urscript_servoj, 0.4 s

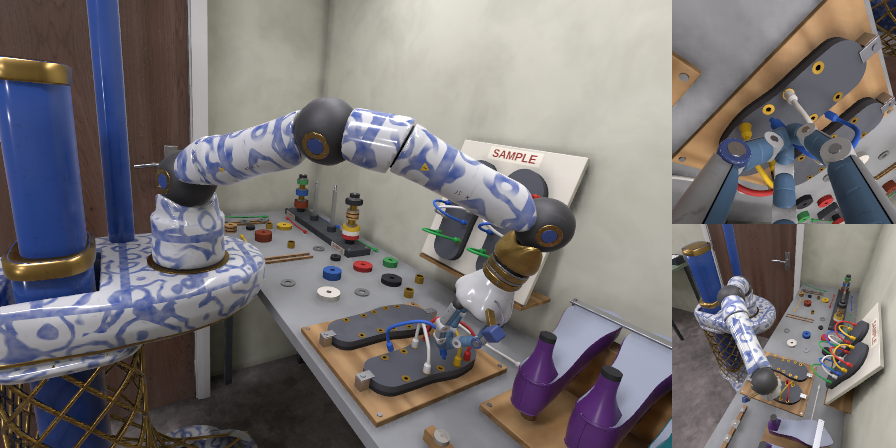R joints 65 63 28 54 -16 87 -152, 406 -404 95, -12 35 -93, -29 88 37, 0, tips 0 -1 146, 6 5 149, -7 4 149. Torso joints 534. Base. Camera -59 -765 451, 50 82 -29, 86 -49 9
servoj([1.1264, 1.0994, 0.4812, 0.9452, -0.2711, 1.5219, -2.6460])
rq_move(255)
set_thumb([0.000, -0.001, 0.146])
set_index([0.006, 0.005, 0.149])
set_middle([-0.007, 0.004, 0.149])
set_torso([0.534])
set_base([0.000, 0.000, 0.0000])

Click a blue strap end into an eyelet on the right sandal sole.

servoj([1.0429, 1.2069, 0.4412, 0.7808, -0.3141, 1.6427, -2.6385])
rq_move(139)
set_thumb([0.000, 0.034, 0.116])
set_index([-0.038, -0.022, 0.096])
set_middle([0.037, -0.021, 0.098])
set_base([0.000, 0.000, 0.0001])
